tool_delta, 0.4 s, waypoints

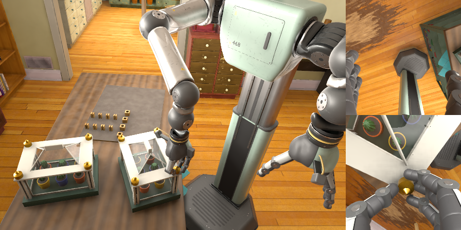R 55 679 566, 1 100 2, 56 -2 83, 21, tips 0 -16 144, 23 10 144, 0 23 147, -23 11 144. L 322 470 364, 1 100 0, -91 0 41, 126, tips 0 76 145, 23 -74 147, 0 -74 147, -23 -74 147. Base. Camera 847, 4 61 79, 100 -6 0

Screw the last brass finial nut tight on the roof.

R503501500500498597485t500510496i500499500m500486496r500499500 L500500500 B500500500
